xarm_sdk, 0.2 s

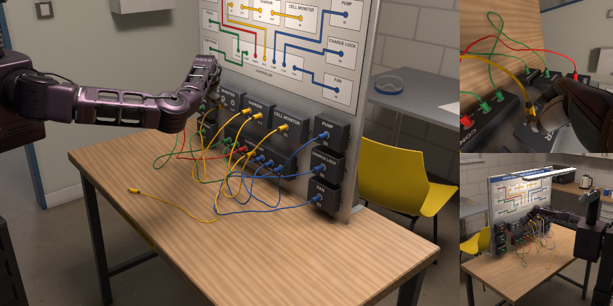R 665 -207 1047, 59 -32 -74, 20 95 -25, 3, tips 14 27 104, 14 48 105, 5 38 53, -9 36 47, -18 35 43. Base. Camera -382 -1138 1568, 68 58 -45, 65 -76 0
arm.set_servo_cartesian([664.6, -206.9, 1046.9, -161.3, 38.2, -179.9])
arm.set_gripper_position(29)
arm.move_thumb(14.4, 27.3, 103.8)
arm.move_index(14.4, 47.5, 105.4)
arm.move_middle(5.4, 37.7, 52.6)
arm.move_ring(-8.5, 35.6, 47.2)
arm.move_little(-18.1, 34.8, 43.0)
base.move(0.0, 0.0, 0.0)

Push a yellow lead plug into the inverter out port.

arm.set_servo_cartesian([684.7, -208.3, 1048.9, -161.2, 37.6, -178.3])
arm.set_gripper_position(0)
arm.move_thumb(16.1, 49.2, 94.9)
arm.move_index(17.5, 24.9, 94.1)
arm.move_middle(5.4, 37.7, 52.5)
arm.move_ring(-8.6, 35.8, 46.9)
arm.move_little(-17.8, 34.8, 43.0)
